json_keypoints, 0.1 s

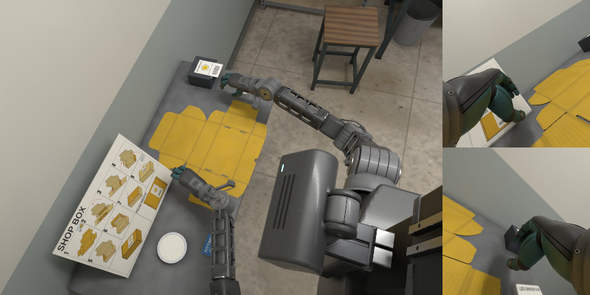R 566 -624 880, 49 -13 -86, 85 -17 50, 41, tips 15 19 124, 21 75 126, 4 76 125, -13 76 122. L 597 -195 880, 59 -19 -79, -75 23 -62, 40, tips 15 -20 125, 21 -74 126, 4 -75 126, -12 -75 122. Base. Camera 238 131 1973, 22 -40 -89, -94 -34 -8
{"right": {"points": [507.8, -608.2, 983.4, 540.3, -618.6, 864.3, 592.2, -629.3, 895.3], "thumb": [15.0, 19.1, 124.4], "index": [21.0, 75.3, 125.5], "middle": [4.0, 75.8, 125.3], "ring": [-12.6, 75.7, 121.8]}, "left": {"points": [526.1, -172.6, 974.2, 574.4, -188.1, 861.5, 619.1, -201.9, 898.3], "thumb": [14.8, -19.8, 124.7], "index": [20.6, -73.9, 125.7], "middle": [4.2, -74.8, 125.6], "ring": [-12.2, -75.2, 121.6]}, "base": [0.0, 0.0, 0.000]}

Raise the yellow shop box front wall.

{"right": {"points": [507.8, -582.4, 970.2, 557.2, -598.1, 858.8, 597.3, -610.3, 890.8], "thumb": [15.0, 24.6, 123.9], "index": [21.0, 73.1, 125.4], "middle": [4.0, 74.2, 125.3], "ring": [-12.6, 75.0, 121.8]}, "left": {"points": [526.2, -172.2, 974.2, 574.5, -187.7, 861.4, 619.4, -201.6, 898.4], "thumb": [14.9, -19.5, 124.8], "index": [20.6, -74.1, 125.7], "middle": [4.2, -74.7, 125.6], "ring": [-12.3, -75.0, 121.6]}}
